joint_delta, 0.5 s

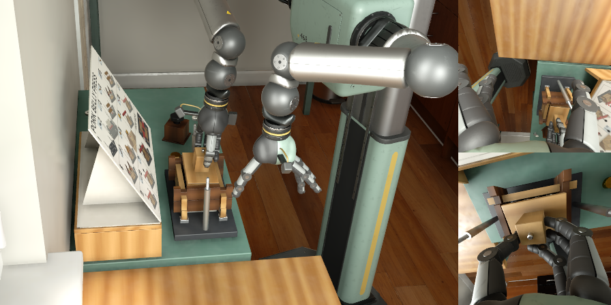R joints 110 0 -114 104 -65 9 -56, 451 48 158, 10 -2 -100, -36 -93 -1, 35, tips 0 -27 145, 23 22 146, 0 25 146, -23 -8 140. L joints 131 60 -129 129 -76 13 -42, 414 310 223, 0 0 -100, 96 -27 0, 126, tips 0 76 145, 23 -102 129, 0 -74 147, -23 -102 129. Torso joints 764. Base. Camera 1033 1304 1078, -38 -74 -55, -91 42 6

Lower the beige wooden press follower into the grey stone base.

R498500497503503491499485t500525491i500481493m500479493r500500500 Lt500500500i500500500m500500500r500500500 B500500500
